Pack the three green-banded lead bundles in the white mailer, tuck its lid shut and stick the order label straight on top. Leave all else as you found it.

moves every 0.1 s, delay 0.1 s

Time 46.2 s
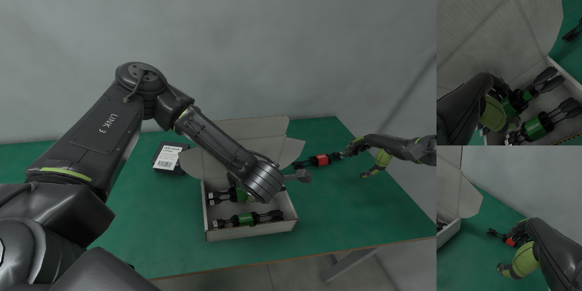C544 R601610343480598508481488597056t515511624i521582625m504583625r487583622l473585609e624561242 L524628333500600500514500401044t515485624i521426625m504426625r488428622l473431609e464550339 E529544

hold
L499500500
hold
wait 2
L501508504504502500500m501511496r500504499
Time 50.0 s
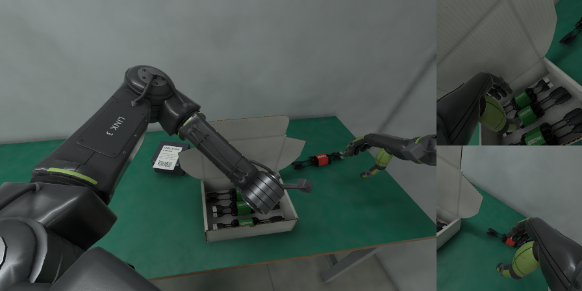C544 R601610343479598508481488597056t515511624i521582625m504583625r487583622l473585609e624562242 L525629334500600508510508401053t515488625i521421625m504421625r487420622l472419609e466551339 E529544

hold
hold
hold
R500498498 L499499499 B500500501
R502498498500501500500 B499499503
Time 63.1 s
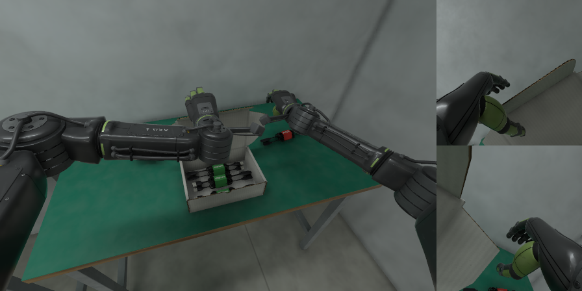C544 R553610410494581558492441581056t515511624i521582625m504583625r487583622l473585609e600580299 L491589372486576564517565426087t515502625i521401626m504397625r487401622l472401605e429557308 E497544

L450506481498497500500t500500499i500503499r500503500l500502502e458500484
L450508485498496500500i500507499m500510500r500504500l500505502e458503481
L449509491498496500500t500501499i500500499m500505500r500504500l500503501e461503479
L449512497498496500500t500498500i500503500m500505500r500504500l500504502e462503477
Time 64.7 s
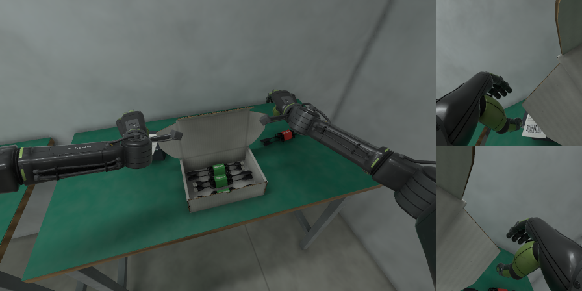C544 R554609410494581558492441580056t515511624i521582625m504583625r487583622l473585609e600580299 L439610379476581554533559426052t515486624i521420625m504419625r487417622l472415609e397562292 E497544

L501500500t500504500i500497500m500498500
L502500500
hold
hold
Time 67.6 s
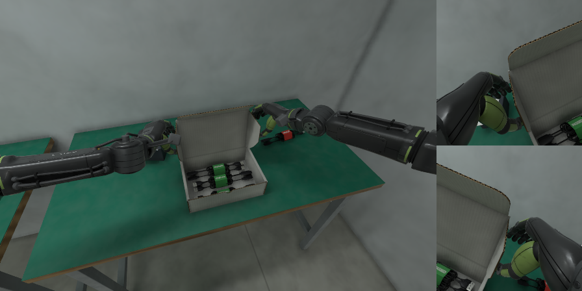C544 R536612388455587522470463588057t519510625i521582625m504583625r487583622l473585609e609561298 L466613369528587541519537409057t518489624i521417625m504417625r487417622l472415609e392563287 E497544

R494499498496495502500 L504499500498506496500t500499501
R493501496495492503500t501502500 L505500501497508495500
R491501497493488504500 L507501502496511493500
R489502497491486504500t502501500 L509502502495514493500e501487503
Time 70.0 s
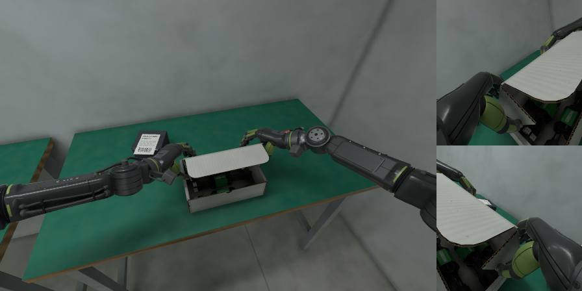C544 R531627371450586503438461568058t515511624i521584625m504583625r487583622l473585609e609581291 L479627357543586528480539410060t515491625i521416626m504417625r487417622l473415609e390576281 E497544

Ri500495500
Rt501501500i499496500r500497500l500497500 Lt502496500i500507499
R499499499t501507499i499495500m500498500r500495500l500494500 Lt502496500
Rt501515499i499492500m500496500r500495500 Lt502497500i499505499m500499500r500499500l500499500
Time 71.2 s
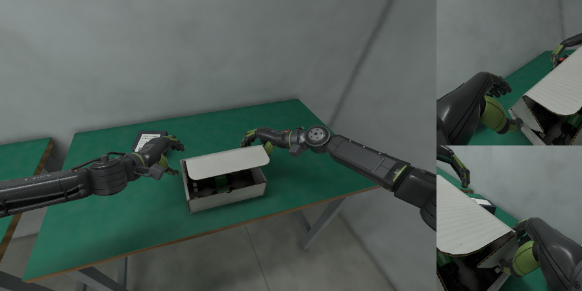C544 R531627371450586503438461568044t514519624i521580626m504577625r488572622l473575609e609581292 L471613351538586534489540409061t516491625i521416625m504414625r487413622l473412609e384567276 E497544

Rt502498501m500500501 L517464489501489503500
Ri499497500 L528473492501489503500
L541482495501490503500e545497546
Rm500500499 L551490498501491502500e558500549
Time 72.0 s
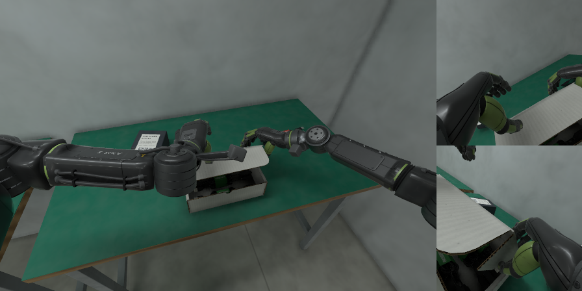C544 R531627371450586503438461568048t514516625i521580626m504578625r488572622l473575609e608580292 L499595347520587545514542411064t515493625i521414626m504413625r487413622l473411609e415564303 E497544

R499500497500500499500i500499500m500499500 L518517502
R499500497500499499500t500499500i500501500m500501500r500501500l500501500 L510519502e513509502
R500500497501498499500t500497500i500502500m500503500r500503500l500503500 L504520503
R501499497501498499500t501499500i499500500m500501500r500501500l500501500 L500520504500500500500
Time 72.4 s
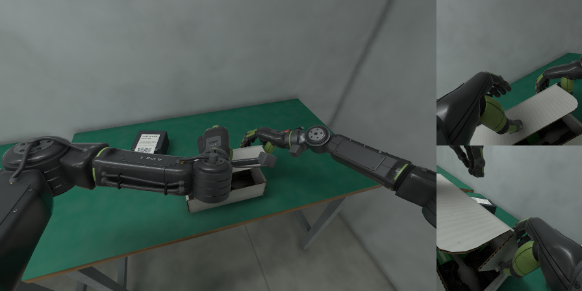C544 R531627371450587503437462568050t513515625i521582626m504578625r487573622l473575609e609580292 L509602348517587546517543411064t515493625i521414626m504413625r487413622l473411609e427569306 E497544

R502499497501498498500t501497500i500502500m500503500r500503500l500503500 L498520505
R502498497501497497500t502494500i500504500m500505500r500507500l500508500 L497519507
R503499496502497497500t502493500i500505500m500506500r500512500l500512500 L497518508
R504499495503496496500t503493500i500504500 L497519508t501499500e499507498
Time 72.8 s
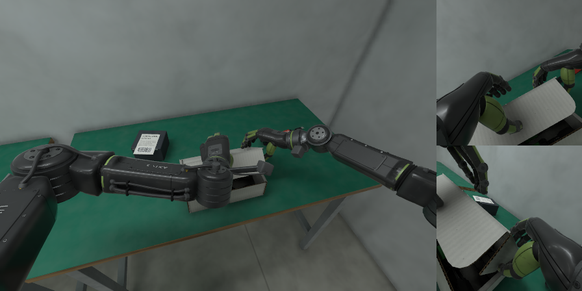C544 R532627370453588503434462564057t513511624i521585626m504582625r487577622l473579609e609580292 L509611351517587545516543411065t514494625i521414626m504413625r487413622l473411609e427573306 E497544

R504500494503496495500t502496500i500500499 L497520506e500507498
R505502494503496494500t501500500i500499500l500501500 L498520503t501498500e500510497
R504504493503496493500t500502500 L498520500t501497500e502511497
R502505492503496493500i500499500 L499520497t500495500e503511497
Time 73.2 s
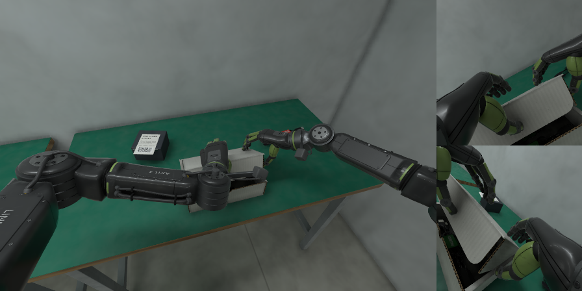C544 R535628368459591504427464559067t515505624i521588625m504586625r487586622l472589609e610579291 L508619353518588545516543411068t516496624i521414626m504413625r487413622l473411609e427577305 E497544

R501507492503496494500i500497500 L500518495e503511497
R502507492503496494500 L500516494t499494500e503510497
R501507492503496494500i500496500 L500512495t499493500e503508498
R501507493502497495500i501495500m501499500 L500507495e503505499
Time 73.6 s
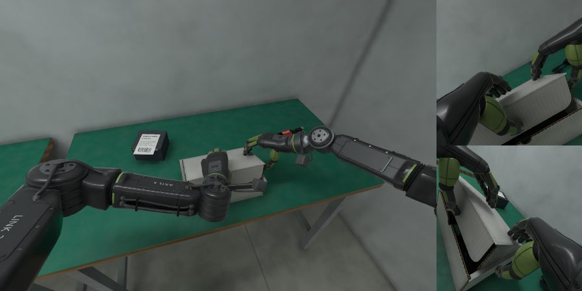C544 R536631365467594507421468553067t515507624i521590625m503588625r487587622l472589609e611577290 L509627351518588545516543411068t516496624i521414626m504413625r487413622l473411609e428581303 E497544

R500506494i501494500m501498500 L500502497t498493500
Ri501493500 Lt498492500
Ri501492500m501496500
Ri501491501 Lt499492500
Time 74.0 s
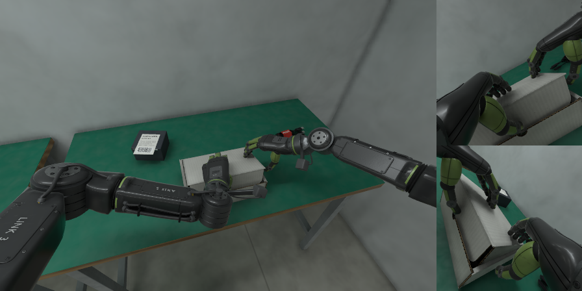C544 R537632364470595509419470551068t515507624i521590625m503589625r487587622l472589609e612577290 L509630349517587545516543411067t515495624i521414626m504413625r487413622l473411609e429582303 E497544

Ri501490501m502495500 L498497500i500499500r500499500l500499500
R499505495499499498500 L499497498
R499506495500498497500i501489500m501494500 L499496496t499494500i500497500m500497500r500497500l500497499
R500508494500497496500 L500493493t499494500
R500511492500497495500i501490500 L500491490t499495500
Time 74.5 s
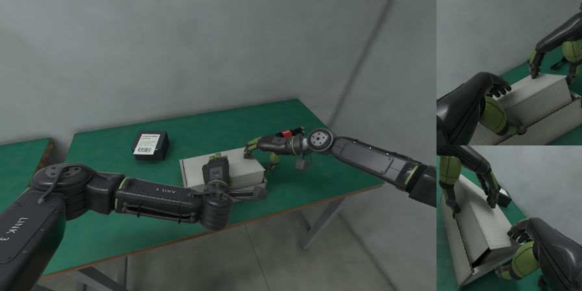C544 R537633364471595509419470550066t515507624i521589625m504588625r487587622l472589609e612576290 L510630348517587545516543411067t515494624i521413626m504413625r487412622l473411609e429583303 E497544

R500511493500497495500i500492500 L497490489
R500509495501497496500 L493488489t500500501
R499509496501498496500i500497500 L489486491t501505501
R499509496501498496500i500498500m500499500 L486486493t501506500
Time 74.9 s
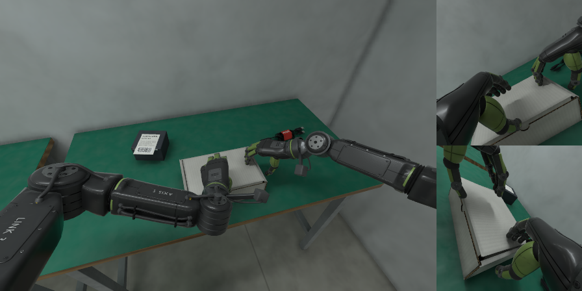C544 R537636362476597509415474546061t515507624i521582625m505584625r487587622l472589609e612577290 L508626344517587546516543411065t514490624i521411626m504411625r487410622l473408608e428582303 E497544

R499508496501498497500i500500501m500500501 L487488495e488490500
R499508496500498497500i500503500m500500501 L491491497
Ri500504500 L495495498
Ri500505500m501500500
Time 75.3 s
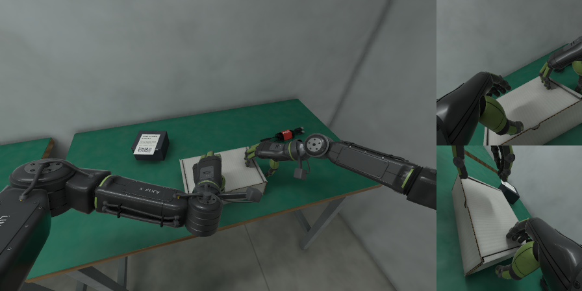C544 R537638362478597512414475544061t515507624i521581626m504585625r487587622l472589609e612577291 L504621343517587546516543411070t515496624i521411626m504411625r487410622l473408608e423579303 E497544

Ri500505500m500500501
Ri500505500m500500501
hold
Ri500501500
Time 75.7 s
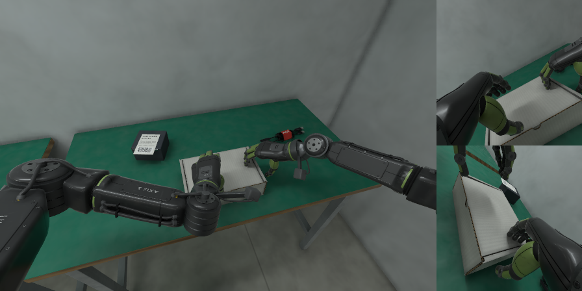C544 R537638362478597512413475543064t515507624i521587625m504585625r487587622l472589609e612577291 L503621343517587546516543411071t515496624i521411626m504411625r487410622l473408608e422579303 E497544

Ri500499500
Rm501501502 L498499500
Rm501502502
hold
L499499499
hold
R499504497m501503502 L490501502t500497500m500501500r500502500l500502501
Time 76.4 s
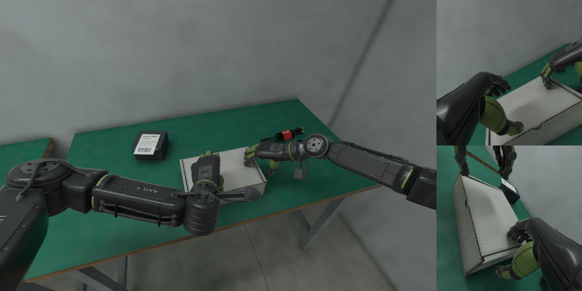C544 R537638362479597512413475543064t515507624i521587625m504585625r487587622l472589609e612577291 L503621343517587546516543411071t515496624i521411626m504411625r487410622l473408608e422578303 E497544

R500496498 L473503507502501502500t500489500i500504500m500503500
R500484498 L458505512504502505500t500495500m500505500r500505500l500505501e464490487
R500466500 L449505514505503506500i500504500e459486483
R500458503499497496500m499499499 L447505514505503506500t500499500i500504500m500505500r500505500l500504500e458487479
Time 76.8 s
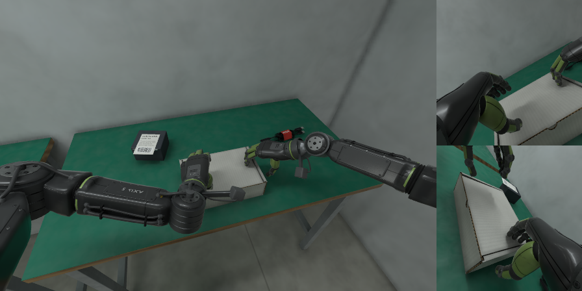C544 R538636361480597510413477543065t515507624i521587625m505588626r487587622l472589609e612575290 L493622346515587548514546412061t515489624i521414626m504413625r487413622l473411609e413577299 E497544

R496464507497493491500m499498499 L447505515504502506500t500498500i500504500m500504500r500504500l500503500e461487477
R492476512496491487500 L448506516504502505500t500494500i500502500m500501500r500505500l500504500e465489475
R489489516495490486500 L448508518504502505500t500498500i500503500m500503500l500502500e469491475
R489498517494490486500 L448509520503501504500t500496500i500505500m500505500r500505500l500504500e473492476
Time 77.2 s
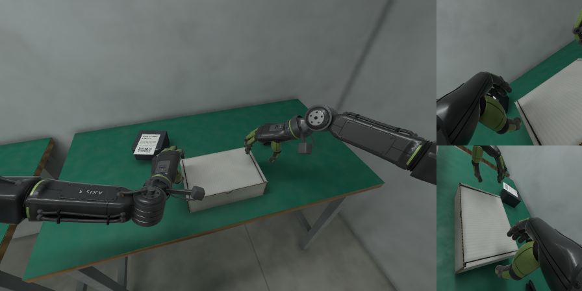C544 R537622365490599506408489536065t515507624i521587625m504587626r487587622l472589609e609567297 L470625353509584553506553415055t515487624i521418626m504418625r487418622l473417610e396571290 E497544

R488502517495490486500 L449509521503501504500t500496500r500505500l500503500e479493479
R491503513496492489500 L450510521503501504500i500505500m500505500r500505500l500503500e483496481
R495502506 L452511522503501503500t500496500i500506500m500504500r500505500l500503500e487499484
R500500500500499498500 L456511525502501503500t500496500m500504500r500506500l500503500e493500491
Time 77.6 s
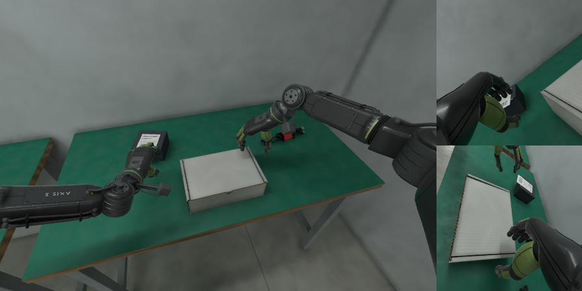C544 R534623371509600498403509523065t515507624i521587625m504587626r487587622l472589609e593564307 L448630362505582557500557418045t515483624i521423626m504423625r487424622l473421609e387568279 E497544

L464512527502501503500t500496500i500506500m500504500l500504500e500504499
L475510523t500496500m500504500l500503500e503506502
L488506512t500499500i500502500m500500501l500505500e504504504
L497500503t501490498i500506499m500502500e502501502
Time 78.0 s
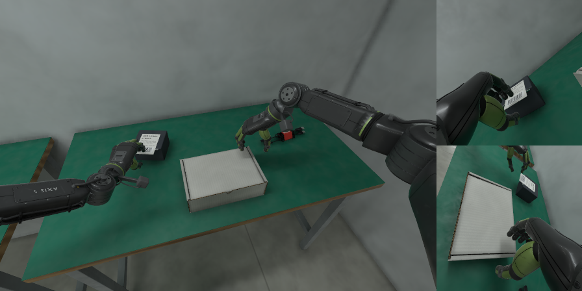C544 R534623372511599498403511522065t515507624i521587625m504587626r487587622l472589609e592563308 L432635373503581558497558419035t515478624i521430626m504428625r487430622l473425609e385569277 E497544

Lt500497500i500502500m500501500l500502500
Lt501489498i500506499m500504499
Lt499503501i500497500m500501500
hold
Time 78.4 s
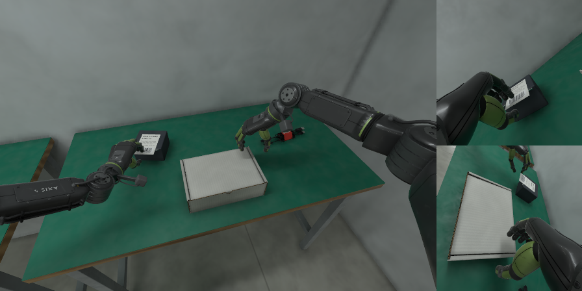C544 R534623372511599498403511522065t515507624i521587625m504587626r487587622l472589609e592563308 L431636374503581559497559419026t516472624i521434625m504430625r487430622l473428609e386570277 E497544

R502499499 L503499499
hold
hold
hold
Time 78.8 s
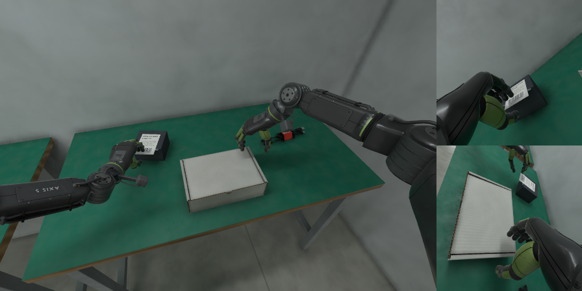C544 R534623372511599498403511522065t515507624i521587625m504587626r487587622l472589609e592563308 L432636374503581559497559419030t515475624i521431625m504430625r487430622l473428609e386570277 E497544

L501500502
L502502506
L503505512
L503506516
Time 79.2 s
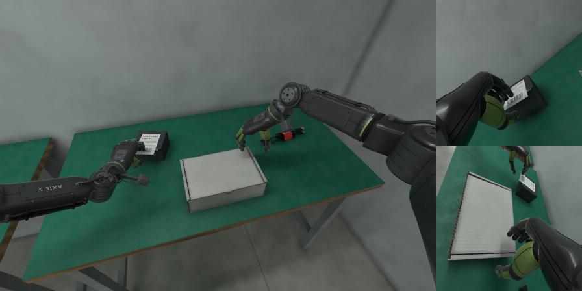C544 R534623372511599498403511522065t515507624i521587625m504587626r487587622l472589609e592563308 L432637376503581559497559419030t515475624i521431625m504430625r487430622l473428609e387570279 E497544

L503504517
L501500517
L501498515
L501497513m500501500l500501500e510499511
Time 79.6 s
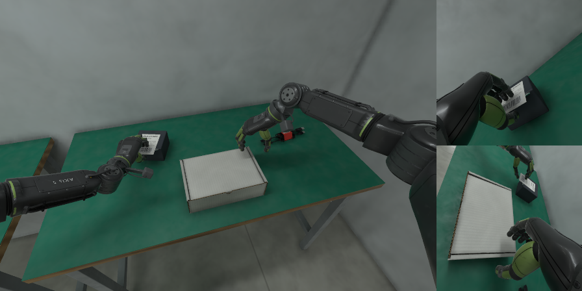C544 R534623372511599498403511522065t515507624i521587625m504587626r487587622l472589609e592563308 L433639384503581558497559419030t515475624i521431625m504430625r487430622l473428609e391573283 E497544

L500494508
L501492502t500497500i500503500m500503500r500503500l500503500
L500494499t500495499i500502500m500501500
L500497498t500498500i500503500m500502500
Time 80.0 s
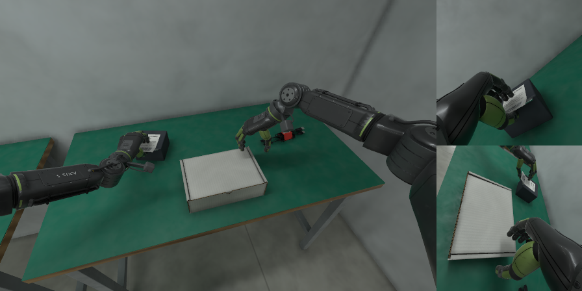C544 R534623372511599498403511522065t515507624i521587625m504587626r487587622l472589609e592563308 L433637387503581559497559419027t515474624i521432625m504432625r487432622l472430610e393572285 E497544

L500498498t500497499i500501500
Lt500501500i500499500m499500500
Lt500496500i500501500m500501500
Lt500499500i500503500m500503500r500503500l500503500
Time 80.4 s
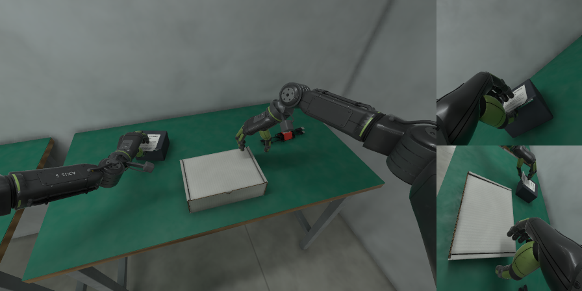C544 R534623372511599498403511522065t515507624i521587625m504587626r487587622l472589609e592563308 L433637386503581559497559419024t515472624i521433625m504433625r487433622l473431610e393571285 E497544

Lt500498500i500502500m500501500
Li500502500m500502500
Lt500497500
L501499498i500504500m500504500r500503500l500503500
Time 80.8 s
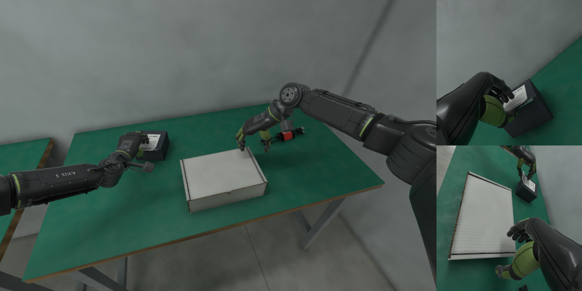C544 R534623372511599498403511522065t515507624i521587625m504587626r487587622l472589609e592563308 L433637386503581559497559419020t515470624i521436625m504435625r487436622l472434610e393571285 E497544

Li500501500m500501500
L500498498i500503500m500503500
L500498498t500497500m500501500
Lt500502500i501500500m500499500
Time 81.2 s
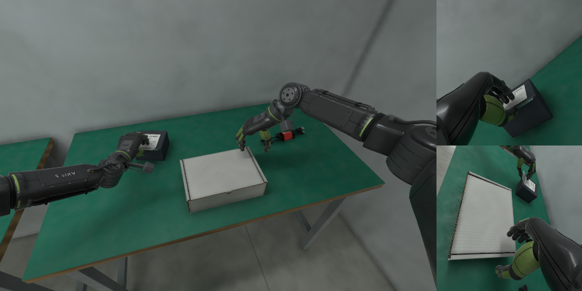C544 R534623372511599498403511522065t515507624i521587625m504587626r487587622l472589609e592563308 L433637386503581559497559419014t515467624i521438625m504438625r487439622l472436610e392571285 E497544

Lt500497499i500502499m500501499
Lt500501500i500501500m500501500r500502500l500503500
Lt500496500i500502500
L500499498t500499501i500502501m500503501
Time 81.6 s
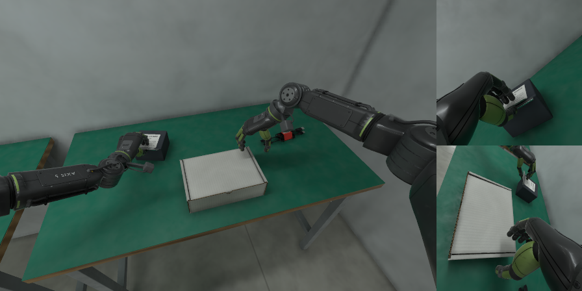C544 R534623372511599498403511522065t515507624i521587625m504587626r487587622l472589609e592563308 L433637386503581559497559419012t515466624i521440625m504439625r487440622l472438610e392571285 E497544

Lt500498500i500501500m500501500
Lt500501500
Lt499500500i500501500m500501500
Lt500499500i500501500r500503500l500502500
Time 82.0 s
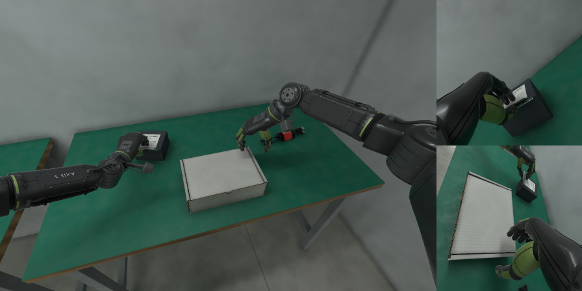C544 R534623372511599498403511522065t515507624i521587625m504587626r487587622l472589609e592563308 L433637386503581559497559419009t515465624i521441625m504440625r487441622l472439610e392571285 E497544

Lt500496499i500502499
L501498498t500497500i500503500m500503500
Lt500497499m500501499
Lt501494498i500503499m500502499
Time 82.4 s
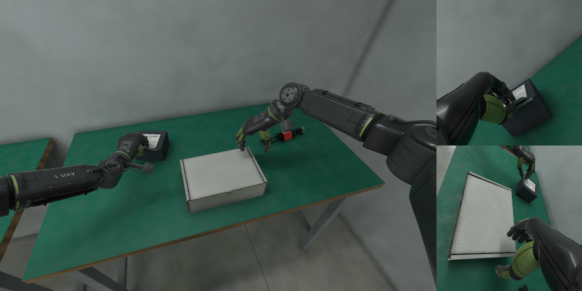C544 R534623372511599498403511522065t515507624i521587625m504587626r487587622l472589609e592563308 L433637386503581559497559419004t515462624i521444625m504443626r487444622l472441609e392571284 E497544

Lt500501500i500501500m500501500
Lt500497499i500502499m500502500r500505500l500505500
Lt500494498i500504498m500503499
L500498499t501492498
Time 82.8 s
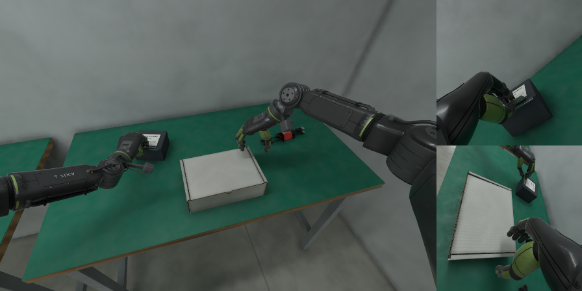C544 R534623372511599498403511522065t515507624i521587625m504587626r487587622l472589609e592563308 L433637386503581559497559419000t515460623i521445625m504445625r487446622l472444610e392571284 E497544

Lr500503499
L500498499r501503498
Lr501504498l500501500
hold
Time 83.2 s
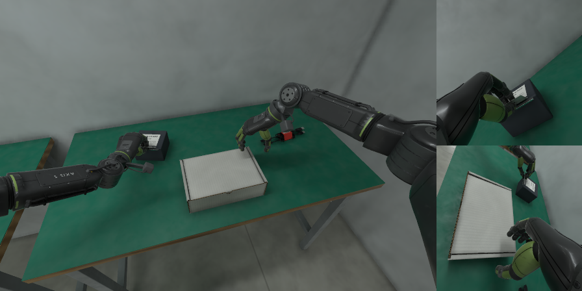C544 R534623372511599498403511522065t515507624i521587625m504587626r487587622l472589609e592563308 L433636386503581559497559419000t516458623i521446624m504445624r487447622l472446609e392571284 E497544

Lt500494498r500502499
Li499504500
L501498500
L501492501i500504499
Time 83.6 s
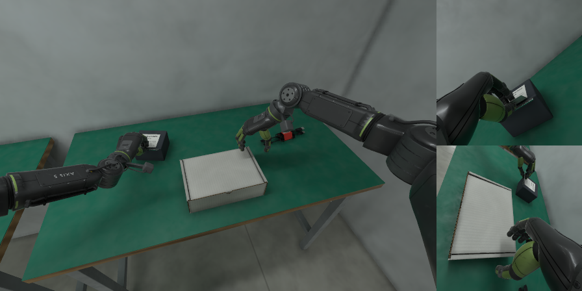C544 R534623372511599498403511522065t515507624i521587625m504587626r487587622l472589609e592563308 L433636386503581559497559419000t516458623i521446625m504445624r487447622l472447609e392571284 E497544

L500485503
L500479505
L501478507t500493498m500502500l500501500
L501477508i499505499e503485507
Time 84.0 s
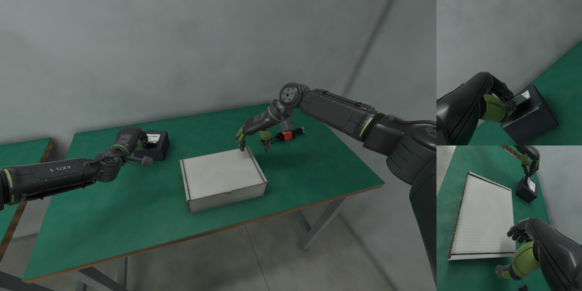C544 R534623372511599498403511522065t515507624i521587625m504587626r487587622l472589609e592563308 L433630388503581559497559419000t516458623i521446625m504446624r488449621l472447609e391568285 E497544

L501478507
L501477505t500493497m500503499
L501477502t500492497i500506498l501501500
L500477500m500503499
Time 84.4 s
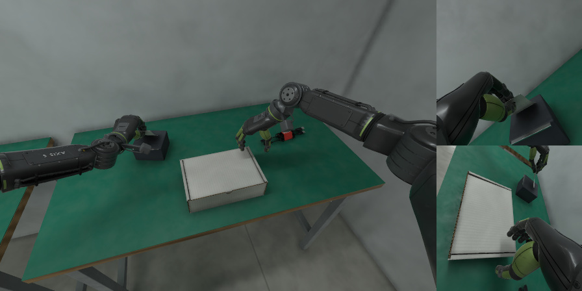C544 R534623372511599498403511522065t515507624i521587625m504587626r487587622l472589609e592563308 L433621391503581559497559419000t515458623i521447625m504446625r488449621l472448609e391562286 E497544

L501476497
L510476493500499500500
L522477490500498501500e505484507
L537484486501497501500e511489513
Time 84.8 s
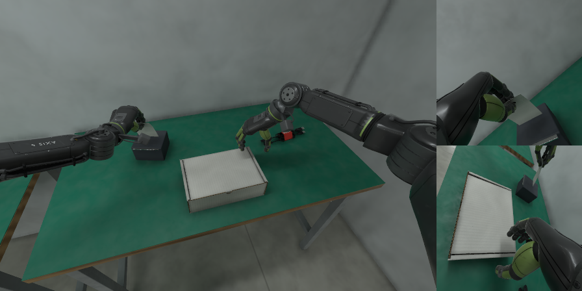C544 R534623372511599498403511522065t515507624i521587625m504587626r487587622l472589609e593563308 L436611390502581559498559419000t515458623i521447625m504446625r488449621l473449609e390556285 E497544

L548491482501495500500e518497518
R501500499 L552497480500495500500e524501522
L553499479501495500500e529502524
L553499479501495500500e534505525
